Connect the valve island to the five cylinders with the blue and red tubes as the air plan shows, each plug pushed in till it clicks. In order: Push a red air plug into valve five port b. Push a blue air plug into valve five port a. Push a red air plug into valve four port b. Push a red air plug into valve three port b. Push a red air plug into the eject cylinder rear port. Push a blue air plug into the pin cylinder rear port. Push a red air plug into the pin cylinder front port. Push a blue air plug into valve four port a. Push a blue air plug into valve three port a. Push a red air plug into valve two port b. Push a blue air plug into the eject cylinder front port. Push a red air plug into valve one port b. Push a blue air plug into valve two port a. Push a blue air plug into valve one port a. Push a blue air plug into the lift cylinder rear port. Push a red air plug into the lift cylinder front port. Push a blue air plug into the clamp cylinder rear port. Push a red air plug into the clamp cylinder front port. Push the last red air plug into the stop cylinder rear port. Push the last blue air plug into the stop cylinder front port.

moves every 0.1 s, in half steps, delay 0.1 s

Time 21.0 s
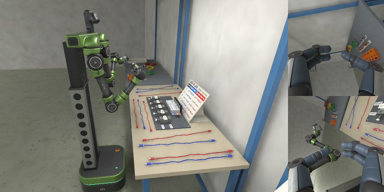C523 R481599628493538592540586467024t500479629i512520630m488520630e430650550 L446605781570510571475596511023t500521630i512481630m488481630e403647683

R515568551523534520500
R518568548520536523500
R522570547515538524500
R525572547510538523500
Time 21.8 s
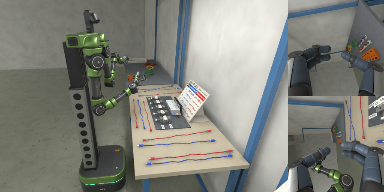C523 R490624647527523593502597475024t500479629i512520630m488520630e408651541 L446605781570510571475596511023t500521630i512481630m488481630e403647683

R522552565493540522500
R516540568491540523500
R510528570494540524500
R505522564495540522500
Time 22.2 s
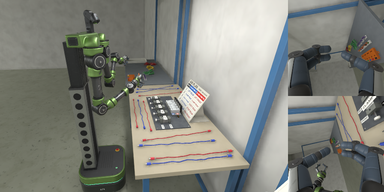C523 R495635659545533583482594473024t500479629i512520630m488520630e411651543 L446605781570510571475596511023t500521630i512481630m488481630e403647683

R499522557494538524500
R495528544491536526500
R495534531489534528500
R497544515486532530500
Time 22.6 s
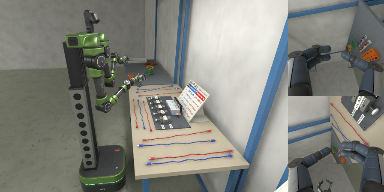C523 R496639669558543570462589477024t500479629i512520630m488520630e417651552 L446605781570510571475596511023t500521630i512481630m488481630e403647683

R498552501485530531500
R502560490482526534500
R504560483482522534500
R502542487487514525500
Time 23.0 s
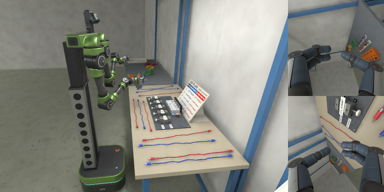C523 R496649670559560554441578478024t500479629i512520630m488520630e419650559 L446605781570510571475596511023t500521630i512481630m488481630e403647683

R499520493
hold
hold
hold
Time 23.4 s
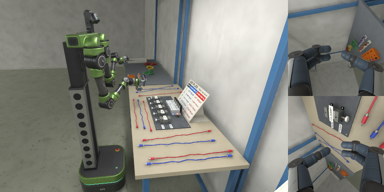C523 R497655669556569547432570478024t500479629i512520630m488520630e420650562 L446605781570510571475596511023t500521630i512481630m488481630e403647683

hold
hold
R499496496 L497498497
L496496495
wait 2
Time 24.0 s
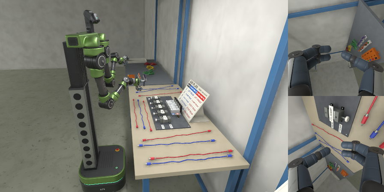C523 R497654669556569547432570478024t500479629i512520630m488520630e420650562 L446605781570510571475596511023t500521630i512481630m488481630e403647683

hold
R502524490492506512500
R506548482487512525500
R507562478482516534500
R509564477479516537500
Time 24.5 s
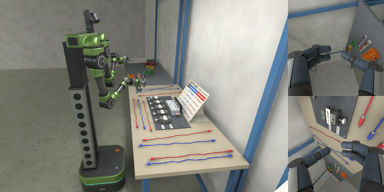C523 R497658667552574542427565478024t500479629i512520630m488520630e421649563 L446605781570510571475596511023t500521630i512481630m488481630e403647683

R506560476479516537500
R506556476480516538500
R505550478481516540500
R506542479481514540500
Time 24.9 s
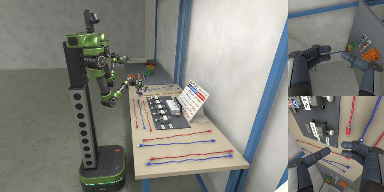C523 R498670663537589528412543479024t500479629i512520630m488520630e424648568 L446605781570510571475596511023t500521630i512481630m488481630e403647683

R501536480481512540500
R501530480481512540500
R500522482484512537500
R500514484486510533500
